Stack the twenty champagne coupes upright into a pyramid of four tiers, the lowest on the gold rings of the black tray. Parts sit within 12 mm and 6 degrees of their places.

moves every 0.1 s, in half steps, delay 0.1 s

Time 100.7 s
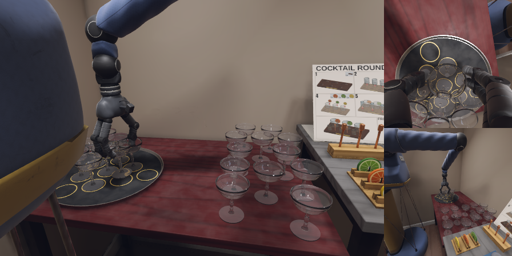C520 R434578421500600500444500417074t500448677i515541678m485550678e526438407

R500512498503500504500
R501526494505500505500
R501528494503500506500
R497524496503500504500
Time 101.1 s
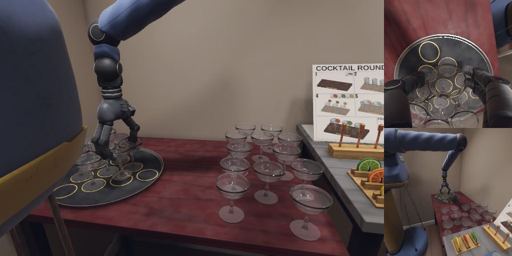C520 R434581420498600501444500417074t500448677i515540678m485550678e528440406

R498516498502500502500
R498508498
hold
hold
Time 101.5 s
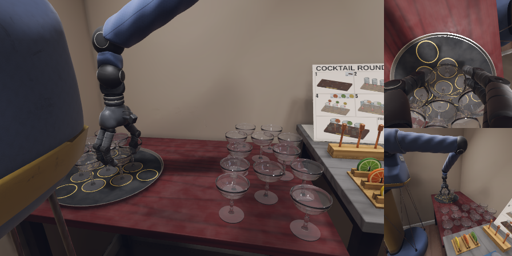C520 R434586420496600502444500417074t500448677i515540678m485550678e529444406

R498500498t500508499i500494499m500494499
Rt500503500i500498500m500498500
Rt500499500i500501500m500501500
Rt500498500i500502500m500502500
Rt500497500i500503500m500503500
Rt500496500i500505500m500504500
Rt500488500i500520500m500512500
Rt500490500i500520500m500510500
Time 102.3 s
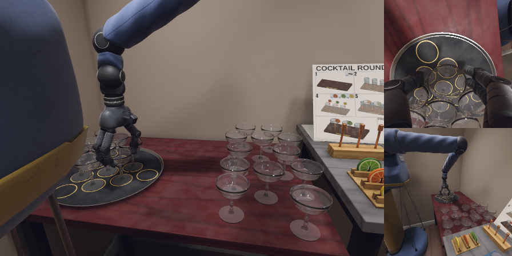C520 R434586420496600502444500417080t500445677i515543678m485553678e530444406

Rt500493500i500515500m500507500
hold
hold
hold
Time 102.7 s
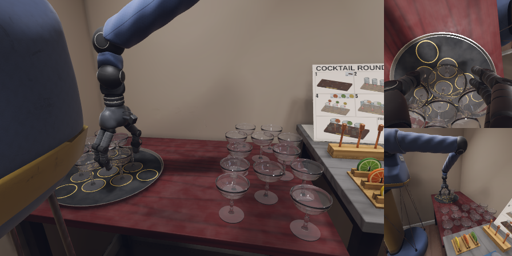C520 R434586420496600502444500417104t500436677i515562679m485562678e530444406

R498494498
R498476498
R500452498
R512432500497504496500e507448495
R527426502495508493500
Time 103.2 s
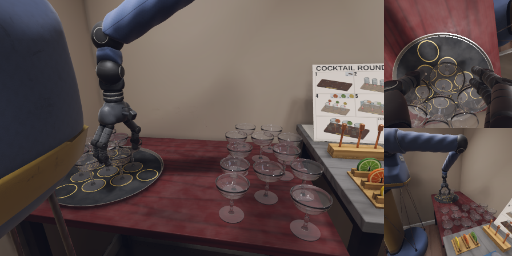C520 R434581420496600503444500417104t500436677i515562679m485562678e531441405

R551438507495510495500
R576458510497512496500
R592476511500512498500e578478463
R594490511500510498500e577486461
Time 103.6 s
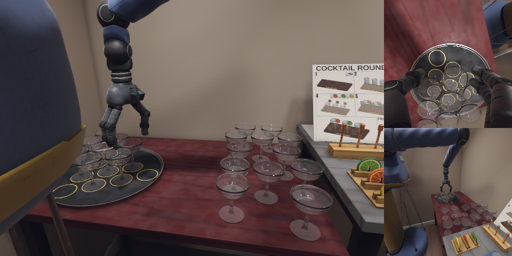C520 R446568422499600500438500422104t500436677i515562679m485562678e539430401

R592498511500510498500e573494462
R592504511500510500500e571502460
R594508511500510500500e575504455
R594508511500512500500
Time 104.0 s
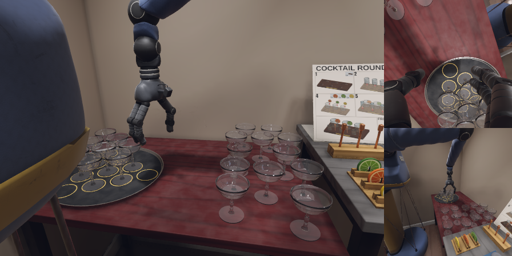C520 R467568424500600500432500427104t500436677i515562679m485562678e556428392

R594504511500512498500
R596504511500510498500
R594506511500510498500e560500453
R594506511500512500500e554502454
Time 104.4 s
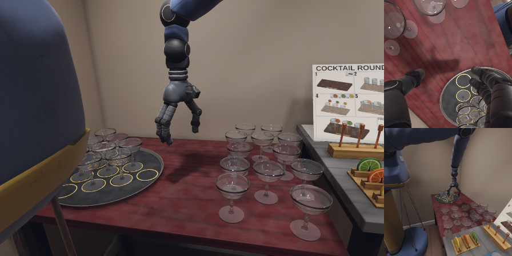C520 R489570427500600500426500433104t500436677i515562679m485562678e571429382

R594504511500510498500e552504454
R594506511502510498500e548506455
R593506513502512500500e548508453
R592508511500510500500e544512456
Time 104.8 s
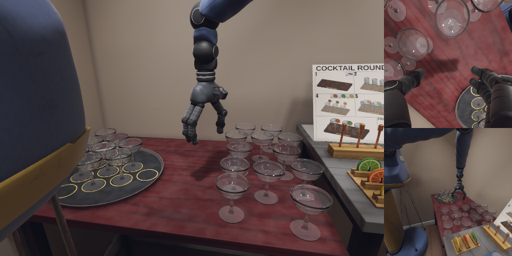C520 R510572430500600500421500439104t500436677i515562679m485562678e582429372

R590512510500510498500e535510463
R584514509500510498500e530512468
R568516509502508498500e521516477
R547520506502506500500e516516484
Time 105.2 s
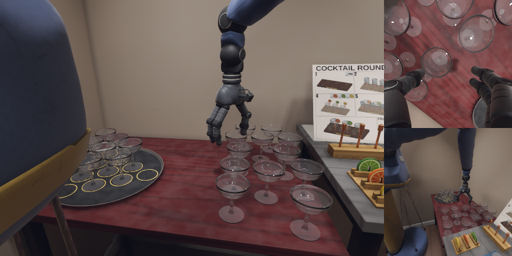C520 R530575432499600500416499445104t500436677i515562679m485562678e591431363

R522514501
hold
R496496499500500498500
hold
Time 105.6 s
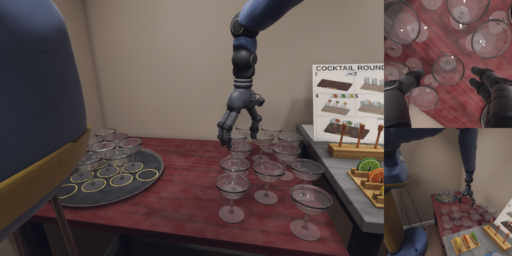C520 R537578433499600500415499448104t500436677i515562679m485562678e593433360

R498500498t500507500i500497500m500497500
R498516498t500508500i500496500m500496500e506532497
R498534498t500506500e508552497
R498540498i500496500m500496500e502548502
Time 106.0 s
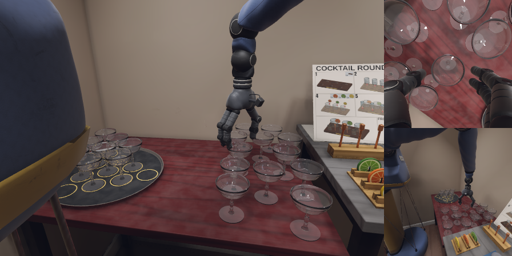C520 R537579433500600500415500448097t500441677i515560678m485560678e593435360

R498530498i500496500m500496500e495532507
R496516499i500496500m500496500
Rt500502500i500496500m500496500
R498496498i500496500m500496500
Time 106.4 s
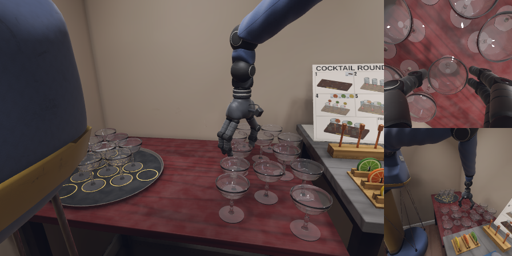C520 R537587433500600500415500448091t500442677i515556678m485556678e593442361

Rt500503500i500496500m500495500
Rt500504500i500495500m500495500
Rt500504500i500495500m500495500
Rt500505500i500495500m500495500
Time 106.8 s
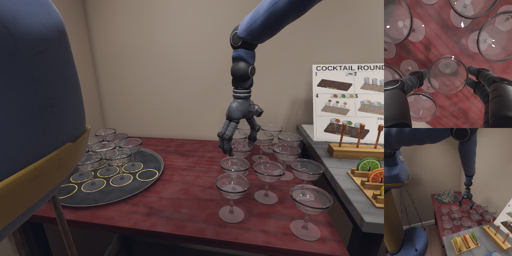C520 R537587433500600500415500448083t500446677i515551678m485551678e593442361

Rt500502500i500499500m500499500
Rt500506499i500496499m500496499
Rt500510499i500493499m500493499
Rm500492499
R498492498t500511499i500491499m500491499
R498474498
R496452499500498500500
R488432498500488500500
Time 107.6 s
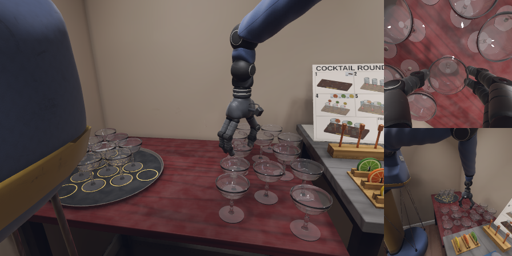C520 R537585433500600500415500448080t500447676i515549678m485550678e593441360

R473424496500478500500
R443440496500472498500e477464523
R415468496500470498500e463478541
R399488498498468500500e453494553
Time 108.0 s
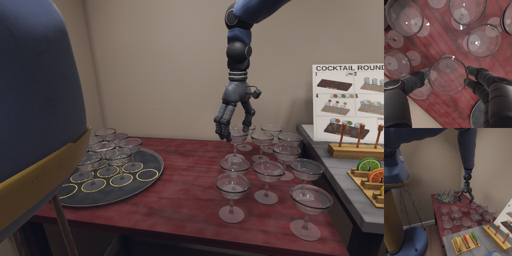C520 R531571433500600501423500436080t500447676i515549678m485550678e592433361

R396498496498468500500e449502555
R398502496500470500500e449504554
R400504494500470500500e449506552
R398504494500470500500e441506555
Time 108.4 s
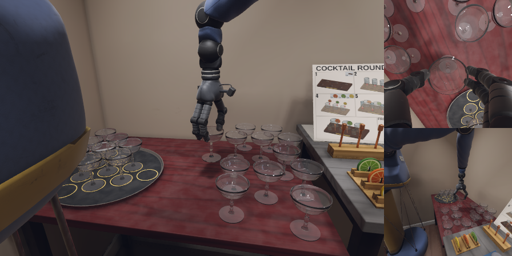C520 R509571433500600500441500420080t500447676i515549678m485550678e581431373

R396502496500470502500e439506553
R398502496500470502500e438506549
R398502494500470500500e434506549
R400504494500470500500e432510548
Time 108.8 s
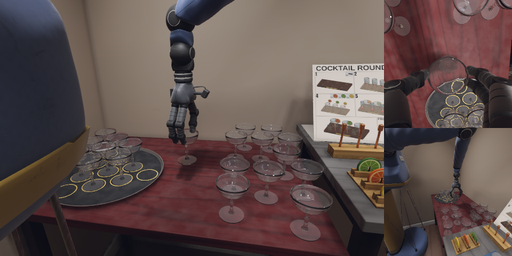C520 R487572432500600500461500408080t500447676i515549678m485550678e567431385

R400504496500470500500e430508546
R402510495500468500500e427512544
R409512496500470500500e431512540
R427516496500478502500e444516530
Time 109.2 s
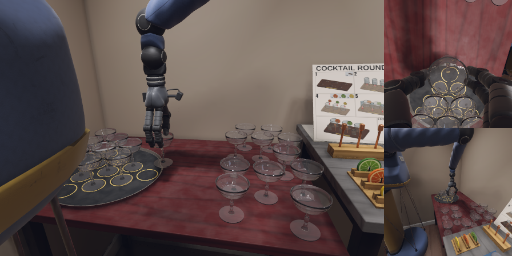C520 R465574431500600500484500401080t500447676i515549678m485550678e551433396

R449518495500486502500
R473512496
R492502499500498500500
R498496498
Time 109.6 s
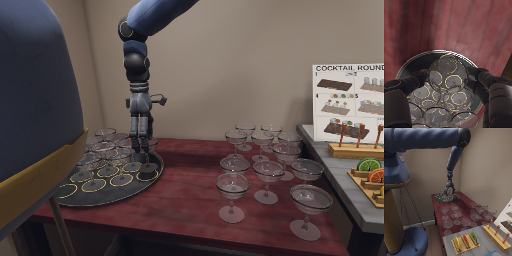C520 R454578431500600500496500400080t500447676i515549678m485550678e541436401

hold
hold
hold
R498510500502500500500
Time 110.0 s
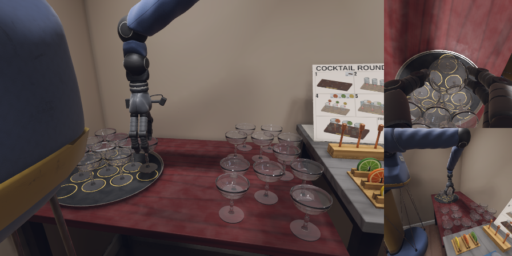C520 R453578431500600500496500400080t500447676i515549678m485550678e541436401

R496524501
R496528499
R498524498
R500516498
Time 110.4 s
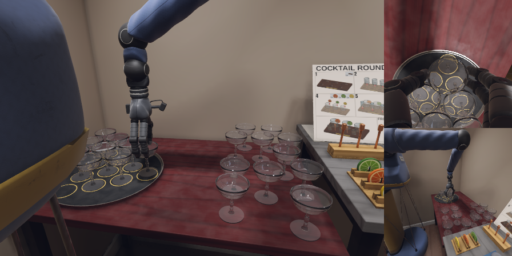C520 R453584431500600500496500400080t500447676i515549678m485550678e540439402

R500508498
R498502498
hold
hold
Rt500508500i500494500m500494500
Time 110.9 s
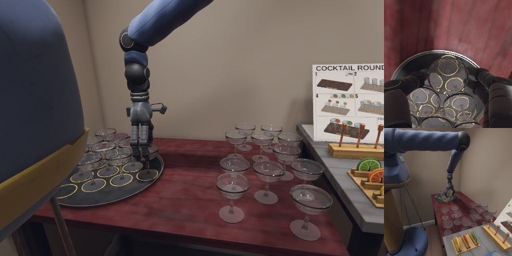C520 R453586431500600500496500400081t500446676i515550678m485550678e540441402

Rt500503500i500498500m500498500
Rt500499500i500501500m500501500
Rt500498500i500502500m500502500
Rt500497500i500503500m500503500
Rt500496500i500504500m500504500
Rt500489500i500512500m500511500
Rt500492500i500510500
Ri500508500
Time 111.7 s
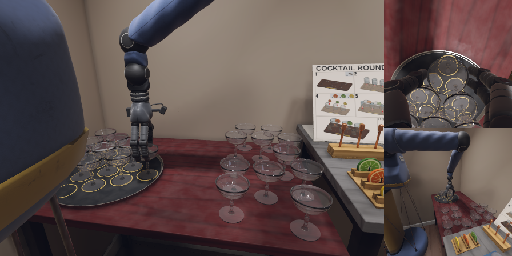C520 R453586431500600500496500400091t500441676i515555678m485555678e540441402

hold
hold
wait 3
R498494498
R498476498
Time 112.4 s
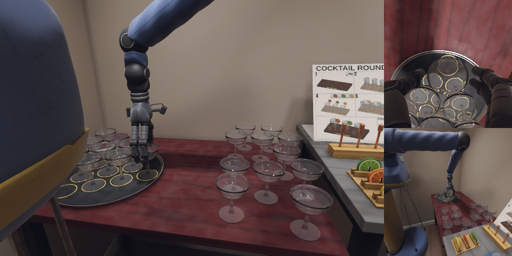C520 R453586431500600500496500400104t500436676i515562678m485562678e540441402

R499452496500502500500
R509432489500514500500e522458487
R522426481500526500500
R543438462500534500500
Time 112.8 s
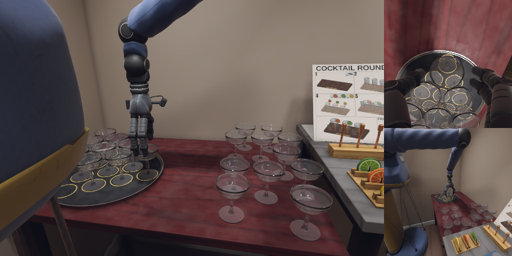C520 R454577430500600501491501400104t500436676i515562678m485562678e542435400

R567458444498536500500
R578480437498536500500e584492450
R582494434498536498500
R580504434498536498500
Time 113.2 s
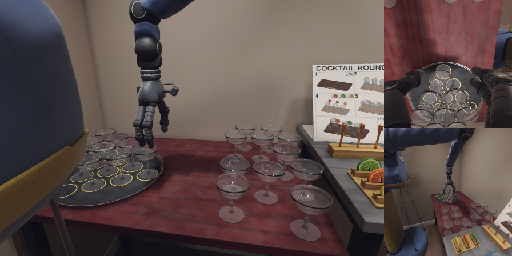C520 R468567420499600501465500406104t500436676i515562678m485562678e559430391

R581510432500536498500
R581510432500536500500e583512432
R580508434500536500500
R580508434498536500500
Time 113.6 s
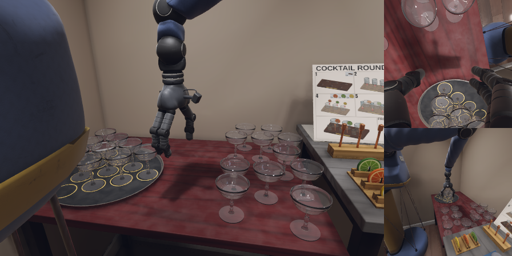C520 R486569405500600501441500419104t500436676i515562678m485562678e577432377

R581510432498536498500
R580508436500534498500e573510415
R578510437500534500500e572508407
R574514437500536500500
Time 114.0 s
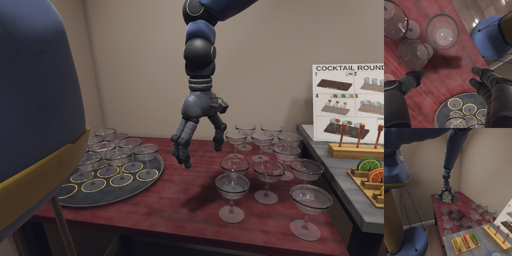C520 R504572391500600501421500438104t500436676i515562678m485562678e594435359

R569516442498536498500
R552520454498526498500e548538423
R536522469500516500500e539548434
R518516483500508500500e523532461
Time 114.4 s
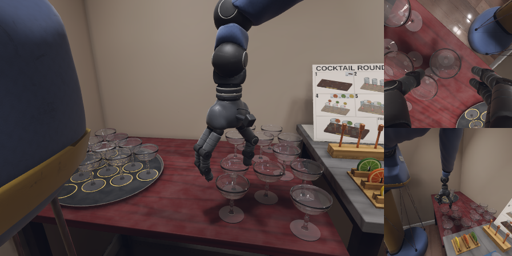C520 R519576379500600500409500459104t500436676i515562678m485562678e606440340

Re506512487
R496498499500500498500
hold
hold
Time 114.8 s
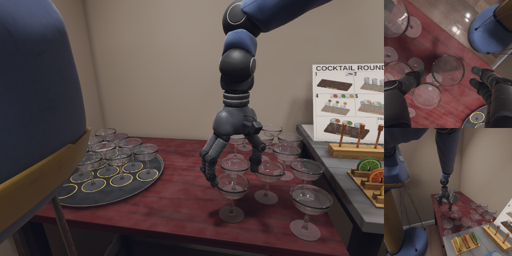C520 R522578377500600500407500463104t500436676i515562678m485562678e609444336

R500516500t500508500i500496500m500495500
R500536502t500509500i500495500
R498540500t500507500i500495500m500494500
R498530500t500501500i500495500m500494500
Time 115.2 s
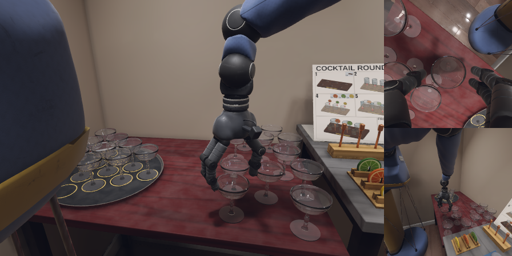C520 R522582377500600500407500463095t500442676i515560678m485559678e608446337

R498516498i500495500m500495500
Ri500495500m500495500
Rt500502500i500495500m500495500
Rt500503500i500495500m500499500
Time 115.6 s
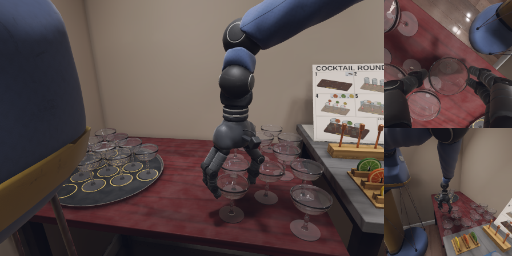C520 R522587377500600500407500463089t500443677i515554678m485554678e608449338

Rt500505500i500495500m500501500
Rt500505500i500495500
R498498498t500505500i500499500m500501500
Rt500502500i500498500m500498500
Rt500505500i500495500m500494500
